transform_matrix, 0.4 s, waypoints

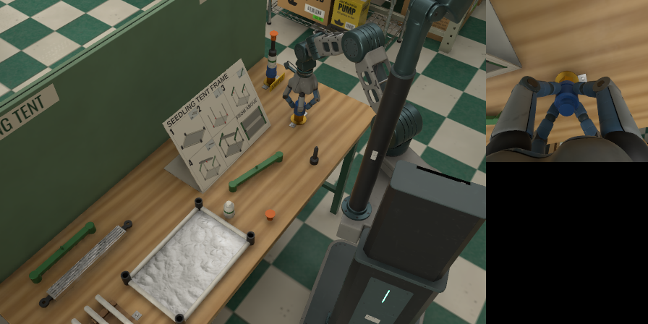R 391 495 81, -1 0 -100, 29 -96 0, 36, tips 0 -28 156, 27 0 157, 0 28 157, -28 0 157. Base. Camera -911 156 1336, 58 26 -77, 41 -91 0
matrix: 0.957 0.291 -0.006 0.391 0.291 -0.957 -0.002 0.495 -0.006 0.000 -1.000 0.081; gripper: 0.036; thumb: 0.000 -0.028 0.156; index: 0.027 0.000 0.157; middle: 0.000 0.028 0.157; ring: -0.028 0.000 0.157
base: 0.000 0.000 0.000

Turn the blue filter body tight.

matrix: 0.869 0.494 -0.006 0.390 0.494 -0.869 -0.004 0.494 -0.007 0.001 -1.000 0.081; gripper: 0.046; thumb: 0.000 -0.034 0.157; index: 0.032 0.000 0.157; middle: 0.000 0.033 0.157; ring: -0.034 0.000 0.157
